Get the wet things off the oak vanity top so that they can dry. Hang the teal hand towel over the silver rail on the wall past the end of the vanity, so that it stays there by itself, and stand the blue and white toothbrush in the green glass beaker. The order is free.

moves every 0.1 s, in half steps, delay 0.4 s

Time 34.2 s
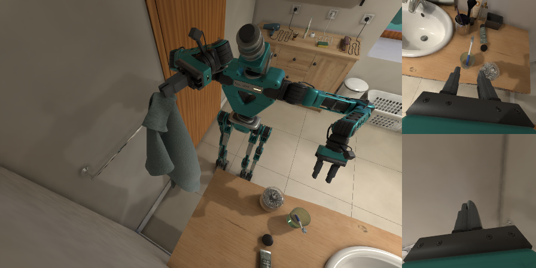C554 R469578341426507433433498574004e470609430 L612683322474576440408500540040e680665400

R435424545500516523500e500480531
R435426545500516523500e504478533
R437426546503516523500e503482525
R437426546503516523500e505484522
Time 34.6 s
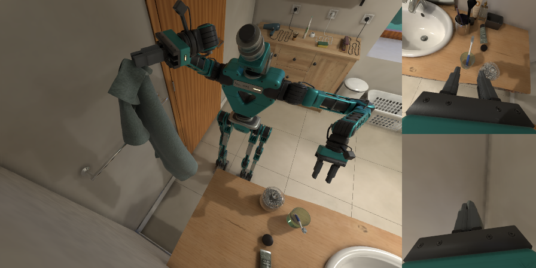C554 R453558353417492445446484583004e469602438 L612683322474576440408500540040e680665400

R435434545501516522500e505486522
R435440545500514519500
R434448544500510516500
R432458543501510514500
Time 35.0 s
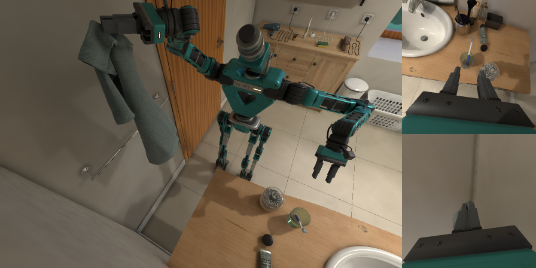C554 R438542363413478455460475588004e470598444 L612682322474575440408500540040e680665400

R432466543501508510500
R433474541500506507500
R434484540500504507500
R433492537
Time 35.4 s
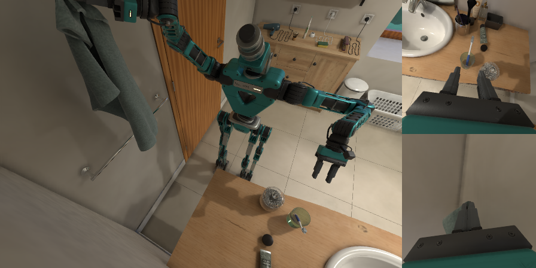C554 R423528373413466463473470592004e470596447 L612683322474576440408500540040e680665400

R433496537
R436498536
R439500536
R440502534
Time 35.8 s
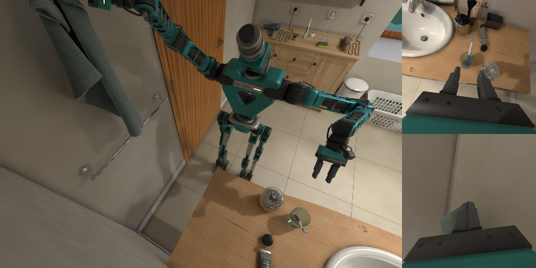C554 R408522382414461467479468592004e467597449 L612683322474575440408500540040e680665400

R454510526498504499500
R472522516498504496500
R486530508499506495500
R495534504499506495500
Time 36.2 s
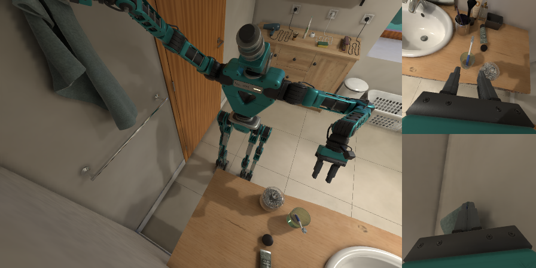C554 R395522389414461467479468592004e464599451 L612682322474575440408500540040e680665400

R499540502498506492500
R499546502496508491500
R500560500496510488500
R500572500495510485500e479516523
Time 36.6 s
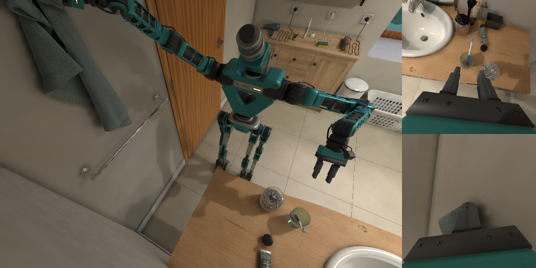C554 R386526394412463470481470593004e460601453 L612682322474576440408500540040e680665400

R497574501496512484500e488510521
R499574502496512484500e491506515
R500564500495510485500e489508510
R498550499497508489500e492510505
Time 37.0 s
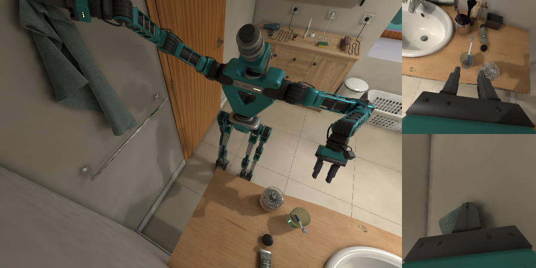C554 R386537395408469476484473595004e454605459 L612682322474576440408500540040e680665400

R498528499
R500508500498502499500
hold
hold
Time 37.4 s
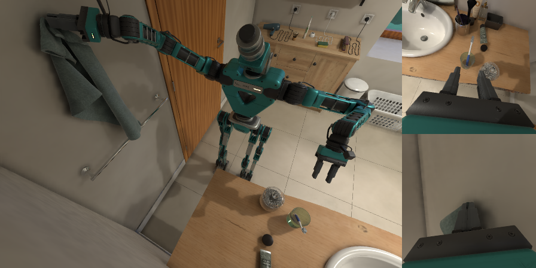C554 R386553395404479484488478597004e451607463 L612682322474575440408500540040e680665400

hold
hold
hold
hold
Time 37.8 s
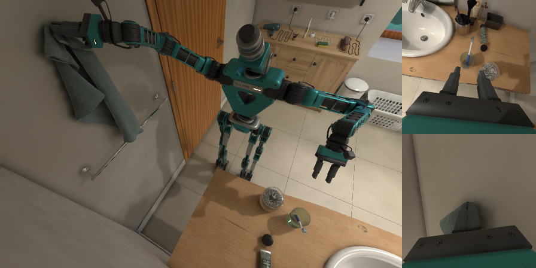C554 R385557395403481486490479597004e451608463 L612682322474576440408500540040e680665400

hold
hold
hold
hold
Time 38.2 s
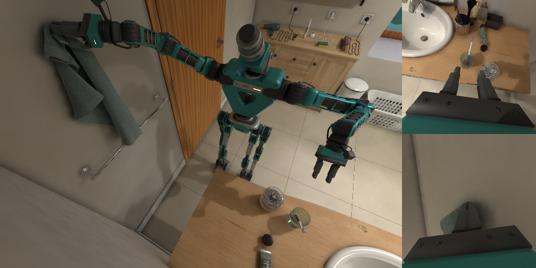C554 R385557395403481486490479597004e451608463 L612682322474576440408500540040e680665400

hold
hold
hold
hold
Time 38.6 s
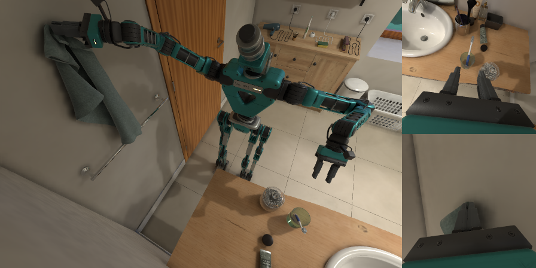C554 R385557394403481486490479597004e451607463 L612682322474576440408500540040e680665400

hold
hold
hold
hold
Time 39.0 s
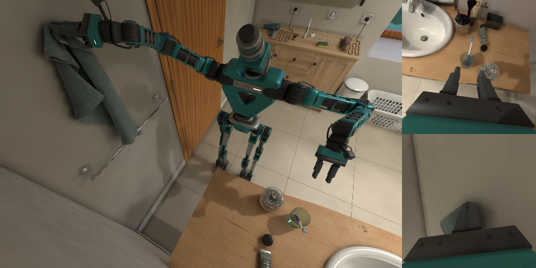C554 R385557394403481486490479597004e451607463 L612682322474576440408500540040e680665400

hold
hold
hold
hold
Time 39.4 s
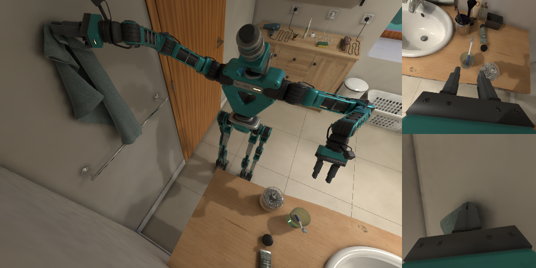C554 R385557394403481486490479597004e451607463 L612682322474576440408500540040e680665400

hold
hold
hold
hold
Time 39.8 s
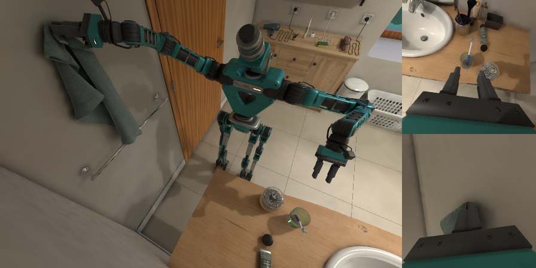C554 R385557394403481486490479597004e451607463 L612682322474576440408500540040e680665400

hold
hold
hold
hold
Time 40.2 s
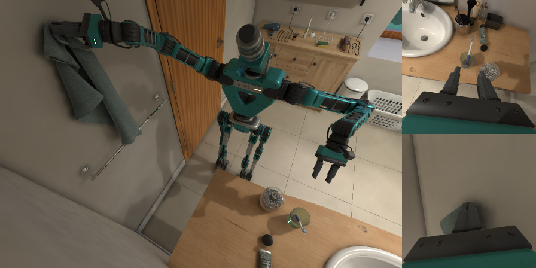C554 R385557394403481486490479597004e451607463 L612682322474576440408500540040e680665400

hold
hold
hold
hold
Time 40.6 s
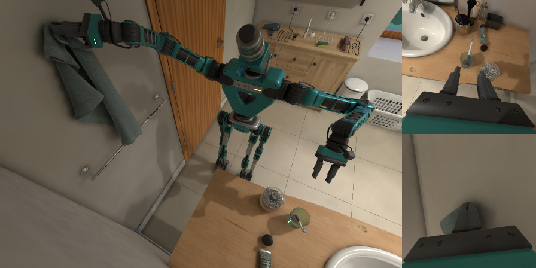C554 R385557395403481486490479597004e451607463 L612682322474576440408500540040e680665400

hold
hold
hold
R500522500499504495500
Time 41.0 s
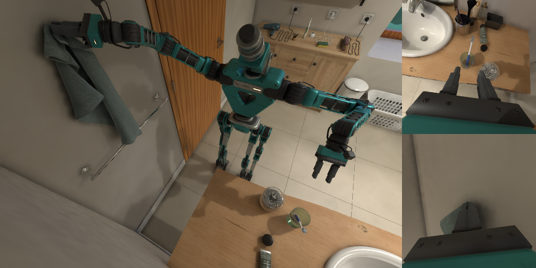C554 R385557395403481486490479597004e451607463 L612682322474576440408500540040e680665400

R499548502497508489500
R497570501495510485500
R495582501493512484500
R495588501494514482500
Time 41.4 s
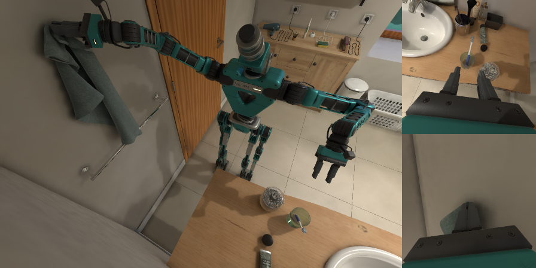C554 R385557395403482486490480597004e451607463 L612682322474576440408500540040e680665400

R496588502494514480500
R498590503494514480500
R498590503495514481500e491516495
R497590501494514482500
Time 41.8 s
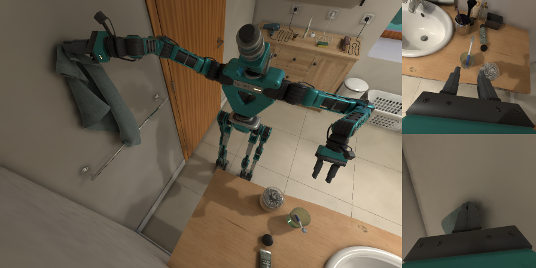C554 R385574395400493494495484599004e448611463 L612682322474576440408500540040e680665400

R499590502492514481500
R499590502494514480500
R499588502494514480500e497510489
R499590502495514481500e499508490
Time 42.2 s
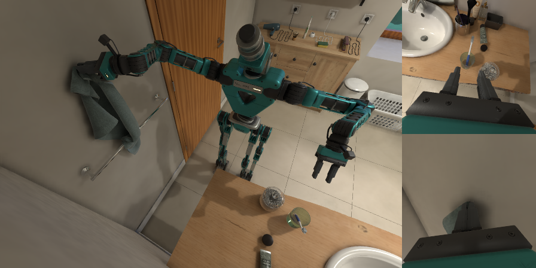C554 R384594395400507504503488599004e445616462 L612682322474576440408500540040e680665400

R499588502494514482500e495518490
R498590499492514481500
R499590502494514480500
R502588501495512481500
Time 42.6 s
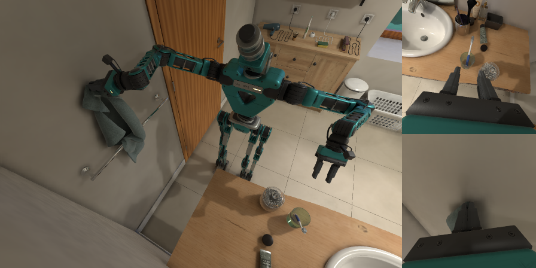C554 R384614395403522513512492599004e443620459 L612682322474576440408500540040e680665400

R502588501494512482500
R500590500492514481500
R499590502494514480500
R500588500495514481500
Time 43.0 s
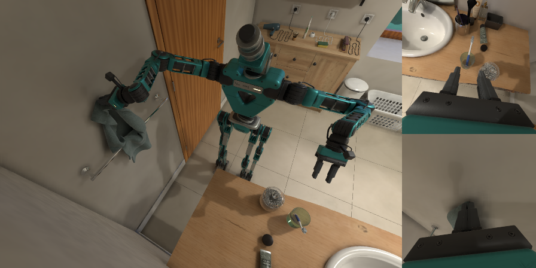C554 R384635396410537522521494598004e442625456 L612682322474576440408500540040e680665400

R502584501494512482500
R503570499495510485500
R500552500497508489500
R501526498499504495500
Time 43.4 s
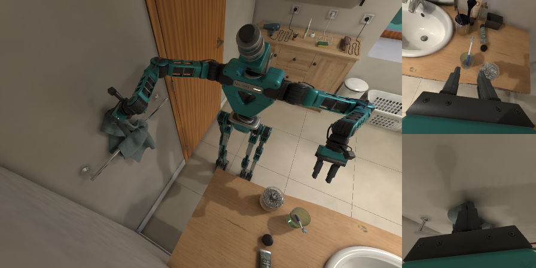C554 R384655396418550528530495595004e440632453 L612682322474576440408500540040e680665400

hold
R502498501
hold
hold
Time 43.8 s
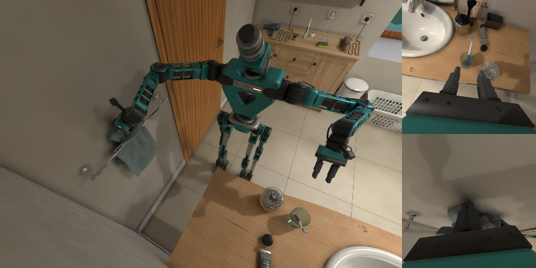C554 R384669396426559532536494593004e439638451 L612682322474576440408500540040e680665400

hold
hold
hold
hold
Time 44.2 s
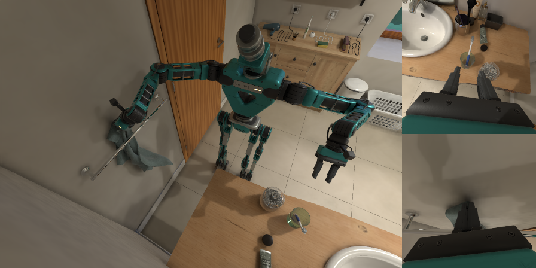C554 R384669396426559532535495593004e439638451 L612682322474576440408500540040e680665400

hold
hold
hold
hold
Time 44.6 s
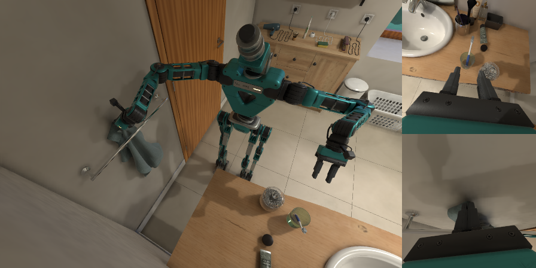C554 R384669396426559532536494593004e439638451 L612682322474576440408500540040e680665400

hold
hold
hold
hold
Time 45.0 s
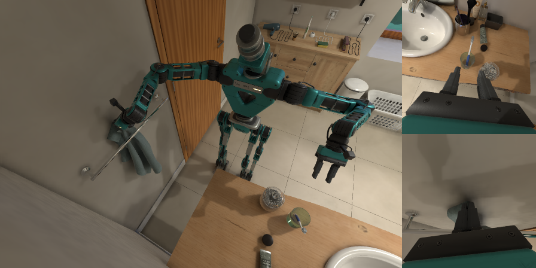C554 R384669396426559532536494593004e439638451 L612682322474576440408500540040e680665400

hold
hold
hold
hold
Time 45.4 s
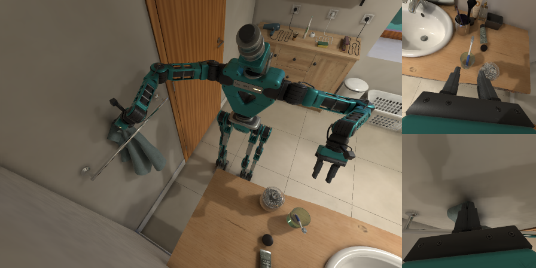C554 R384669396426559532535494593004e439638451 L612682322474576440408500540040e680665400

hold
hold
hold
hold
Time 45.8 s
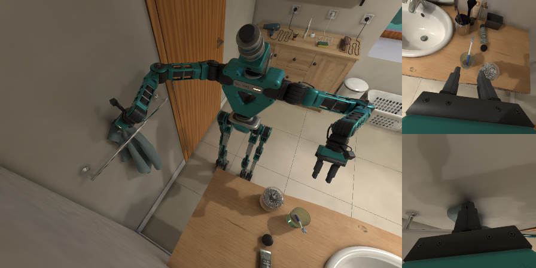C554 R384669396426559532535494593004e439638451 L612682322474576440408500540040e680665400

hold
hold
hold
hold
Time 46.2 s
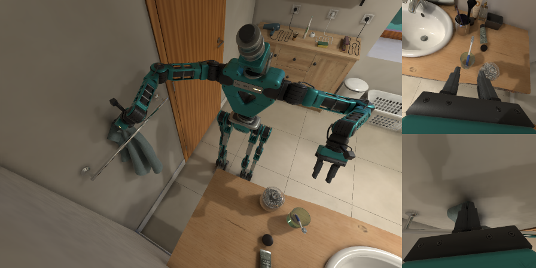C554 R384669396426559532535494593004e439638451 L612682322474576440408500540040e680665400

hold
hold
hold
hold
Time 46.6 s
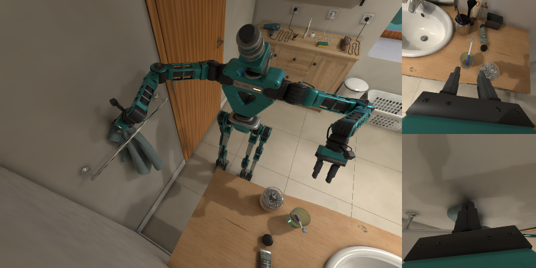C554 R384669396426559532536494593004e439638451 L612682322474576440408500540040e680665400

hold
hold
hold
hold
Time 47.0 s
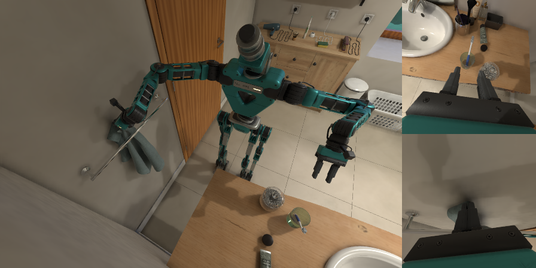C554 R384669396426559532535494593004e439638451 L612682322474576440408500540040e680665400

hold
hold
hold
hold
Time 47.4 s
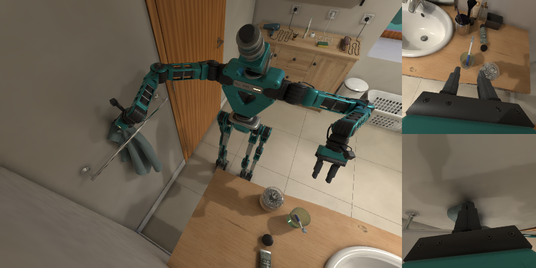C554 R384669396426559532536494593004e439638451 L612682322474576440408500540040e680665400

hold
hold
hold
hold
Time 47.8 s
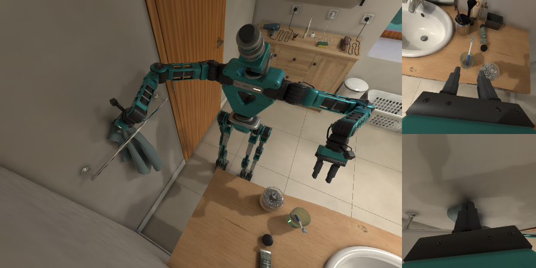C554 R384669396426559532535494593004e439638451 L612682322474576440408500540040e680665400

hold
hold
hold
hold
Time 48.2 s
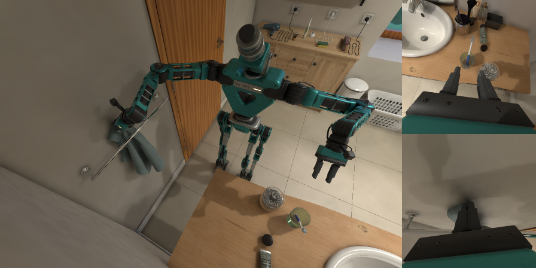C554 R384669396426559532536494593004e439638451 L612682322474576440408500540040e680665400

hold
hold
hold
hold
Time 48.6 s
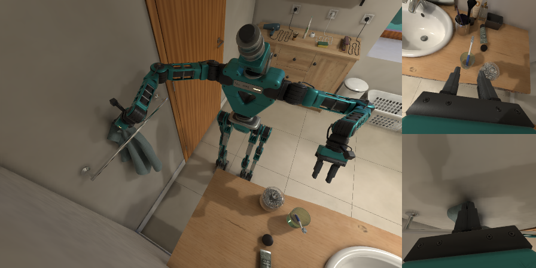C554 R384669396426559532536494593004e439638451 L612682322474576440408500540040e680665400

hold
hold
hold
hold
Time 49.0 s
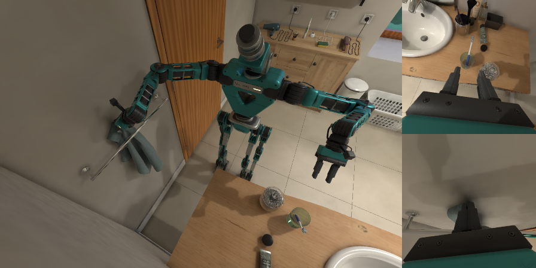C554 R384669396426559532536494593004e439638451 L612682322474576440408500540040e680665400

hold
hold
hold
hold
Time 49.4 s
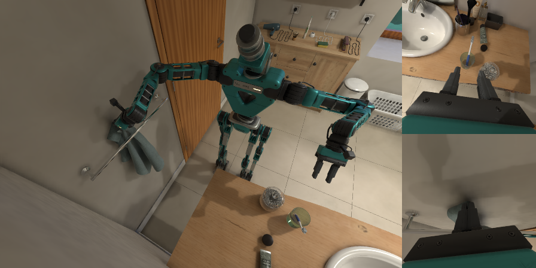C554 R384669396426559532535494593004e439638451 L612682322474576440408500540040e680665400

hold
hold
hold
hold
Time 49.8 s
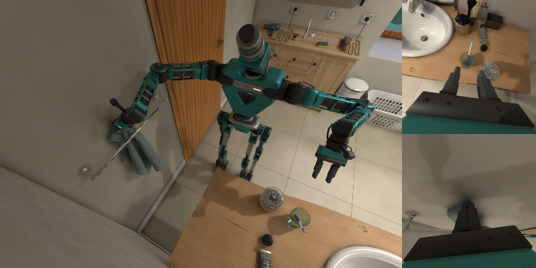C554 R384669396426559532536494593004e439638451 L612682322474576440408500540040e680665400

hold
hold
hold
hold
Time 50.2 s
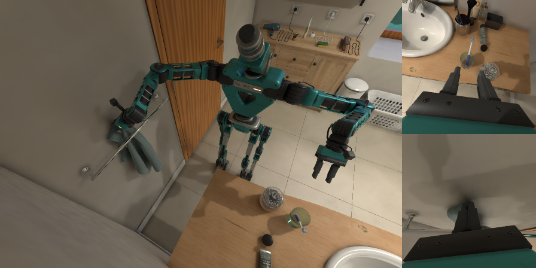C554 R384669396426559532535494593004e439638451 L612682322474576440408500540040e680665400

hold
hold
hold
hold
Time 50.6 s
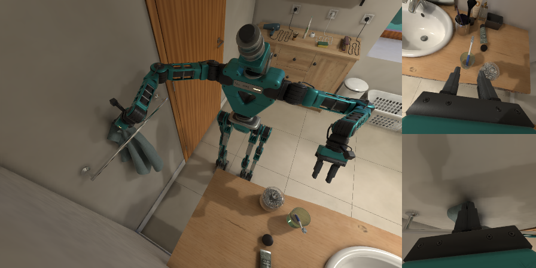C554 R384669396426559532535494593004e439638451 L612682322474576440408500540040e680665400

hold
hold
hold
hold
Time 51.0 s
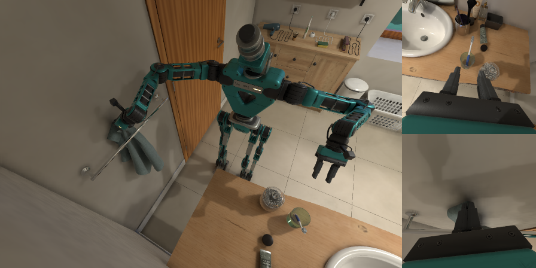C554 R384669396426559532535494593004e439638451 L612682322474576440408500540040e680665400

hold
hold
R518508490500498500500e503494495
R538518476498492499500
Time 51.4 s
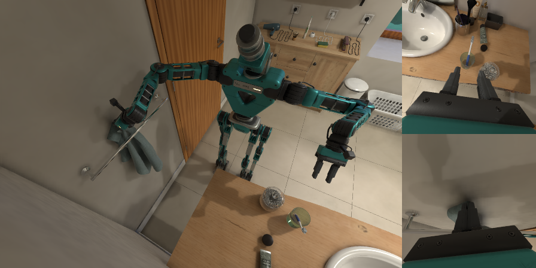C554 R384669396426559532536494593004e439638451 L612682322474576440408500540040e680665400

R556524466498488499500
R565530462498486499500
R566538460497484501500
R563546461496480500500
